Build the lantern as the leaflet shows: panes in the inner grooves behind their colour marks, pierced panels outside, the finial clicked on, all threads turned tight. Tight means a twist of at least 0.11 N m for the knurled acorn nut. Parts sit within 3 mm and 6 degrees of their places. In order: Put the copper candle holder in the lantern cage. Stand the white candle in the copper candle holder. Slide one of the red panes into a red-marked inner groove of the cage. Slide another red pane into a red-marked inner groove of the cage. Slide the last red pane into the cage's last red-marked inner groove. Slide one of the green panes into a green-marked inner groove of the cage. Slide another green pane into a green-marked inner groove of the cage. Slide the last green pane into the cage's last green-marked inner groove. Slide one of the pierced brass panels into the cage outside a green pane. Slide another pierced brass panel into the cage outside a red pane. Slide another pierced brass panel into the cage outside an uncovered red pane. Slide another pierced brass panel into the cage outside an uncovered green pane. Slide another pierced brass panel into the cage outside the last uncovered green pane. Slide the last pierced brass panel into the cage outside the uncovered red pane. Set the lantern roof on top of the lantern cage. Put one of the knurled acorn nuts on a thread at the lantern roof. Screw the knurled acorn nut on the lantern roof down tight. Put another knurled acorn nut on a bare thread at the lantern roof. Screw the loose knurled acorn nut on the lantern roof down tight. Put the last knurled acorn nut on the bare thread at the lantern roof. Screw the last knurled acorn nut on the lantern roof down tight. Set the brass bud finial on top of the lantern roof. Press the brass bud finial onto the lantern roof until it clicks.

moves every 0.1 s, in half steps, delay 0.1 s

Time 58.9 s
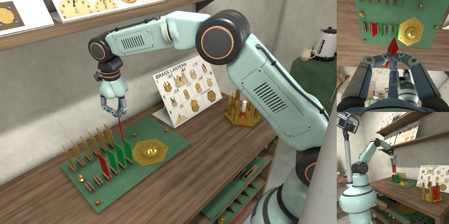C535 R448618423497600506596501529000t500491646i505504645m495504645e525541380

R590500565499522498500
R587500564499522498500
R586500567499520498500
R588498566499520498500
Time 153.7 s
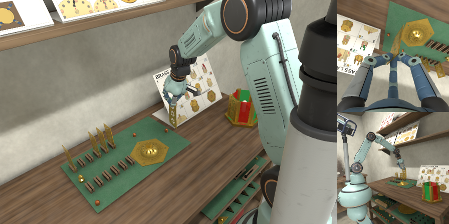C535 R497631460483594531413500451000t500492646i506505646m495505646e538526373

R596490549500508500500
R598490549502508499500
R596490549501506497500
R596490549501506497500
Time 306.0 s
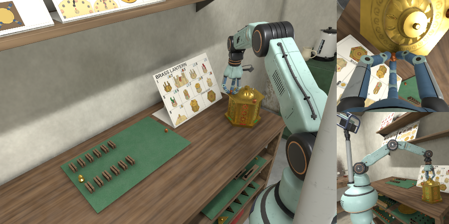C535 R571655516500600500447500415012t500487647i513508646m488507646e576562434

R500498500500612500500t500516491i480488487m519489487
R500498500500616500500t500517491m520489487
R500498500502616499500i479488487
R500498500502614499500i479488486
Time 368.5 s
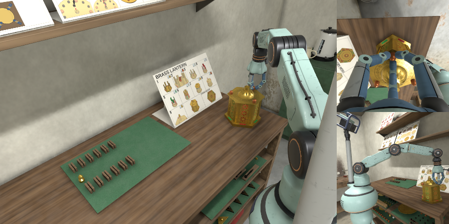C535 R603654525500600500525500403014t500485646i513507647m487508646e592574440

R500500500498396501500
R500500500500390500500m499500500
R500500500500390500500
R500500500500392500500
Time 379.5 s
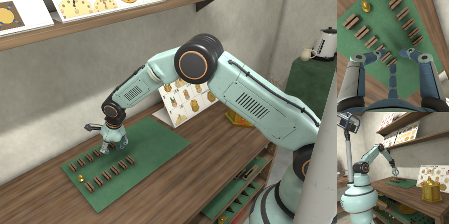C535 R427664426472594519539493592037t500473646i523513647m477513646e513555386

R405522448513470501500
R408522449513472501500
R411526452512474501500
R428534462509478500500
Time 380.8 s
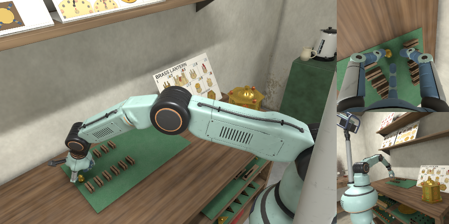C535 R397679409466591522508479597037t500473646i523513647m477513646e496586376

R503530501
R501532502t500504500i496497500m504498500
R500528500
R500524500i496497500m504498500
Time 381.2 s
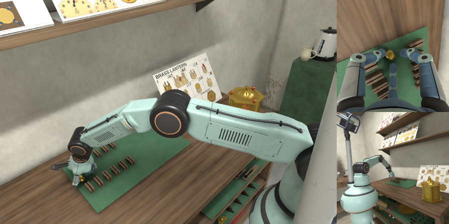C535 R397684409466591522509479597036t500474646i522513647m478513646e495589376

R500512500t500504501i495498500m504497500
R500504500i495498500m504497500
Rt500504500i495498500m504497500
Rt500506500i495497500m504498500
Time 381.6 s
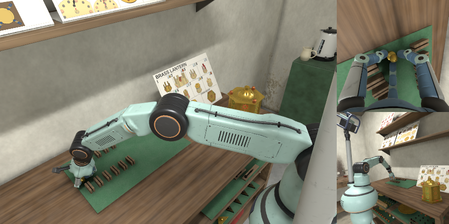C535 R397688409466591522509479597024t500479647i517510647m483510647e495591377

Rt500506500i500500499m504498500
Rt500505500i501500499m504498500
Rt500503498i494496497m504498498
R500498500t500508495i486492493m511493493
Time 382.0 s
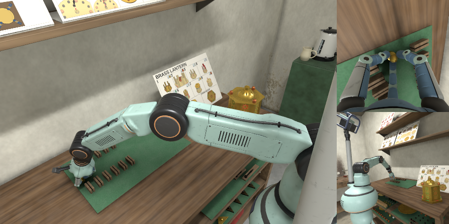C535 R397688409466591522509479597018t500484647i516509647m486508647e495591376

R500488500t500511494i482490491m514491491
R498476501t500510495i485492492m513493492
R500468500i487492493
R500470500
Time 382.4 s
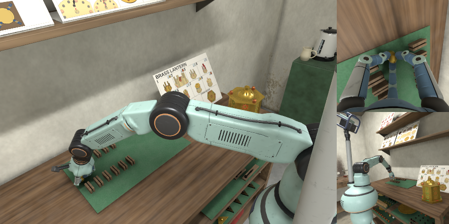C535 R397685409466591522509479597012t500486646i512507646m487507646e495589376

R500482500t500511494i486491492m516492491
Rt500513493i484490490m517491489
Rt500514493i482489489m519490488
hold
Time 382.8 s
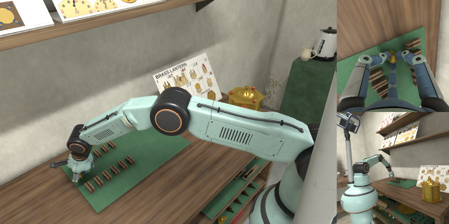C535 R397681409466591522508479597012t500486645i512507646m487507646e496587376

R503498501
R511496506498502501500
R525492513497504499500
R548488525497508497500
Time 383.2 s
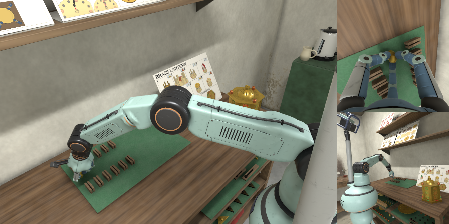C535 R399681410466591522510480598012t500486645i512507645m487507646e497583377

R568480536497510497500
R582476543497512497500
R591476547497514497500
R593476548497516497500
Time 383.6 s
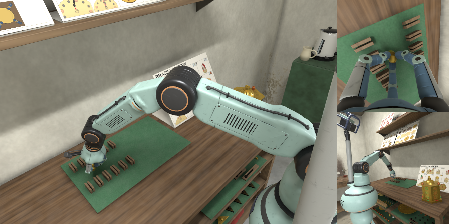C535 R412677417468592522516482597012t500486645i512507645m487507646e502572381

R593474548496516495500
R594474550496516495500
R593476548496516495500
R593476548496516495500
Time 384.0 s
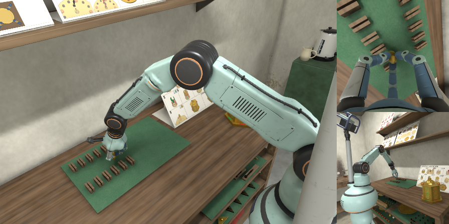C535 R432672428473593523527484595012t500486645i512507645m487507646e512558387

R592474549497514497500
R592474549497514497500
R592474551497516497500
R592474551498516495500
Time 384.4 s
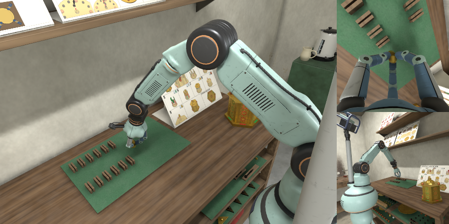C535 R453666438477594523537486592012t500486645i512507645m487507646e523547391

R592476549498516495500
R592476549498516496500
R592474549498516496500
R593474548498516496500
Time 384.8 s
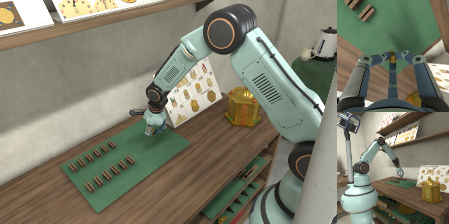C535 R474661449482595524547487587012t500486645i512507645m487507646e533540395

R591476547498514496500
R590476550498514496500
R592474551498516496500
R593474548498516496500
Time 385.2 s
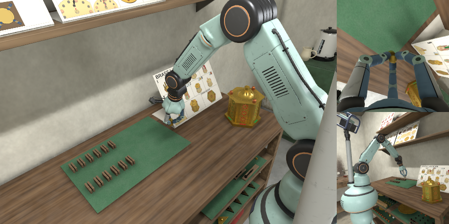C535 R494655460486596525557487581012t500486645i512507645m487507646e544535397

R593476548498516496500
R592476549500516496500t499513493m519489487
R590474550501516497500
R592474549501516497500
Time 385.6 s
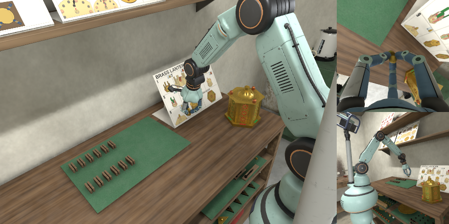C535 R515650471491596525566487574012t500486645i512507645m487507646e553531399

R593476548500514496500
R593476548500516496500
R592476549499516498500
R592474549501516497500t499513493
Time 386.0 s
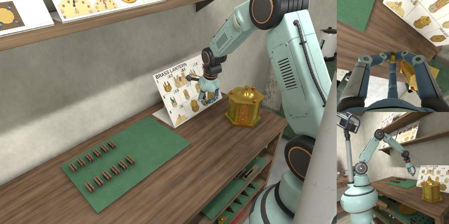C535 R535644482495597526574486566012t500486645i512507645m487507646e562530402

R592474551501516497500t499513493
R592474549501516497500t499513493
R592476549500516496500t499513493
R592476549500516496500t499513493
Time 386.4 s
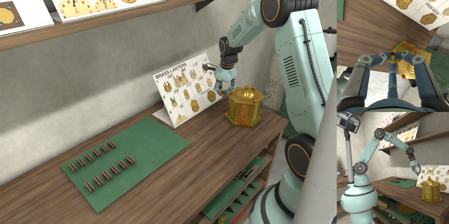C535 R556639493499597526581485557012t500486645i512507645m487507646e569530405

R592476551503516497500t499513494
R592476549503514497500t499513494
R587478545501514497500t498513494m520489487
R572482540501512497500t498513493
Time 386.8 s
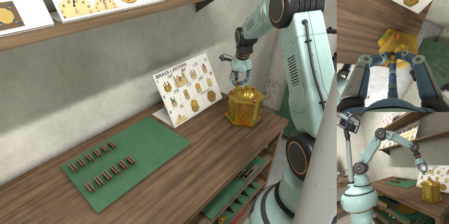C535 R576634504504596526587483547012t500486646i512507645m487507646e576533410

R555492530503510497500t498513493
R531506517t498513493
R514516507502502499500t498513493
R505514502t498513493
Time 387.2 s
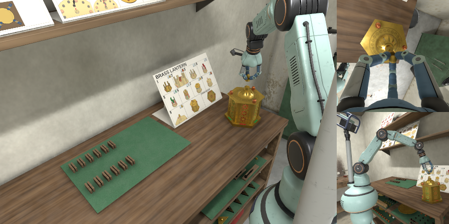C535 R589632511507596527590482541012t500486646i512507645m487507646e581536414

Rt498513493i483489490
Rt498513493
Rt498513493
Rt498513493m520489486
R500504500t498513493
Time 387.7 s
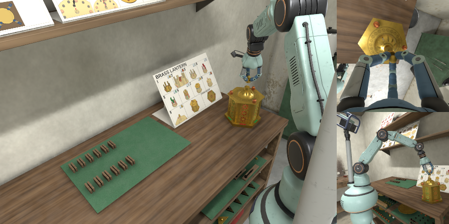C535 R589634511507596527590482540012t500486646i512507646m487507646e581537415

R500508500t498513493
R500510500t498513493
R500510500t498513493
R500510500t498513493
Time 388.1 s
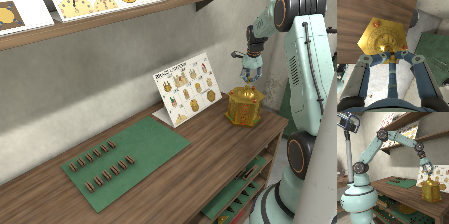C535 R589635511507596527590482540012t500486646i512507646m487507646e581537415

R500508500t498513493
R500508500t498513493
R500510500t498513493
R500508500t498513493i484489490
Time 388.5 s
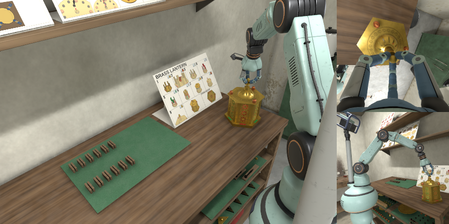C535 R590637511507596527590482540012t500486646i512507646m487507646e581538416

R500506500t498513493
R500506500t498513493m521489486
R500506500t498513493
R500506500t498513493
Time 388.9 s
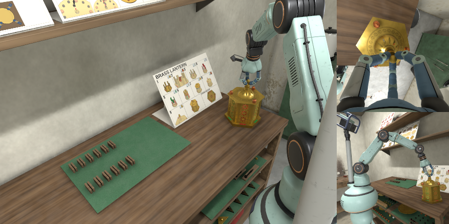C535 R590639511507596527590482540012t500486646i512507646m487507646e581539417

R500506500t498513493
R499506498t498513493
R499506498t498513493
Rt498513493
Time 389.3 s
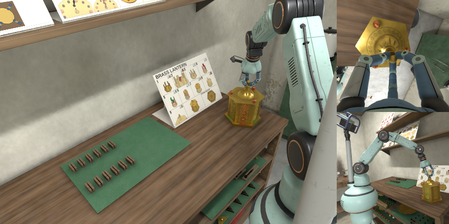C535 R589640511507596527590482540012t500486646i512506646m488507646e581539417

R500500500t498513493m520488485
Rt498513493
Rt498513493
Rt498513493
Rt498513493i483490490
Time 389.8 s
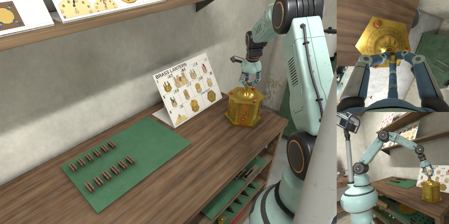C535 R589640511507596527590482540012t500486645i512506646m488507646e581539417

Rt498513493
Rt498512494i485491491m519489487
Rt499505498i493496497m509495495
Rt500499500i501500500m499500500
Rt500497500i502501500m498501500
Rt500496500i503502500m496502500
Rt500493500i506503500m494504500
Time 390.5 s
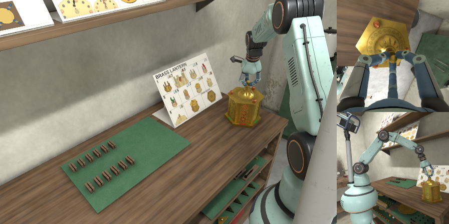C535 R589640511507596527590482540015t500485646i514508646m486507646e581539417

Rt500492500i505503500
Rt500495501
hold
R501500502495500502500t500500501
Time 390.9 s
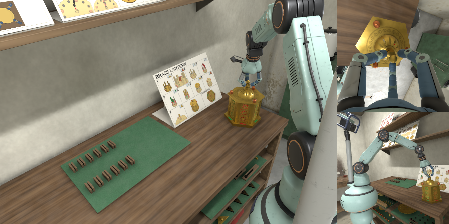C535 R589641511507596527590482540029t500477646i519510646m481511646e581539417

R501500502488500503500
R502500504478502505500
R500500504467502510500
R501502506469500509500
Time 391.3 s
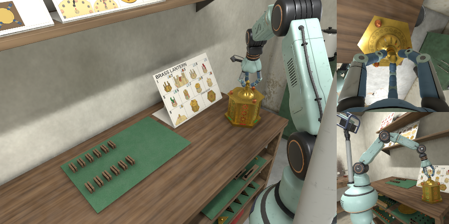C535 R590640511505598518590488541029t500477647i520511646m481511646e582542421

R500500504476500506500t500503500i499500501m501499501
R500500500486500504500t500505500i496499501m503498501
Rt500505500i496498500m504498500
Rt500505500i495497500m505497500
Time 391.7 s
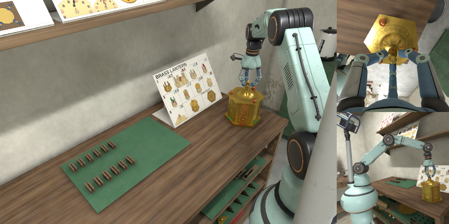C535 R589641511500600500591500543027t500479647i519511647m481511647e584551428

Rt500505500i495497500m505497500
Rt500505500i495497500m505497500
Rt500505500i495497500m505497500
Rt500502499i497498499m503498499
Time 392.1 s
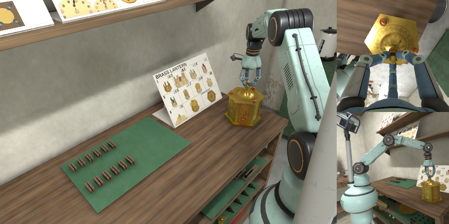C535 R589641511500600500591500542014t500485647i514508647m487508647e584552428

Rt500506496i492495495m508495495
hold
Rt500506497i492496495m508495495
Rt500507497i491495495m509495495
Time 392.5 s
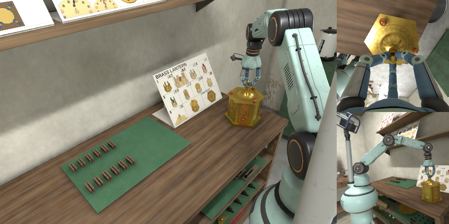C535 R589641511500600500591500542011t500486646i512507647m488507647e584552428

Ri490495495m510495495
Rt500508496i489494494m511494494
Rt500509496i488493493m512493493
hold
R501500502t500510495i486492492m514492492
R501502502t500511494i485491491m515491491
R500504500
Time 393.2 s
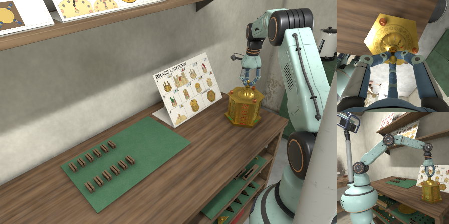C535 R589641511500600500591500542010t500487646i512507646m488507646e584552428

R500506500t500513493i483491489m517490489
R500508500i482490488m518489488
R500510500
R500514500t500514492i480489487m519489487
R500516500
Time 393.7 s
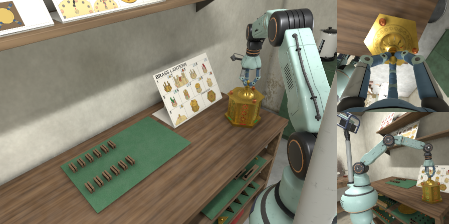C535 R589641511500600500591500542010t500488646i512506646m489507646e584552428

R500516500
hold
R500510500
R500508500
R500504500
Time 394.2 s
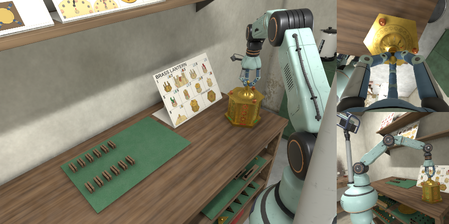C535 R589641511500600500591500542010t500487646i512506646m489506646e584552428

R500500500
R500498500
R500494500
R500490500
hold
R500490500
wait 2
R499500498i480490487
hold
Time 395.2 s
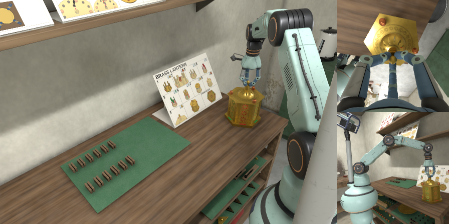C535 R589641511500600500591500542010t500487646i512506646m488506646e584552428

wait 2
R500498500t500511495i485493491m515491491
R500494500t500504498i495497497m505497497
R500490500t500499500i501501500m499501500
Rt500497500i503502500m497502500
Rt500495500i504502500m496502500
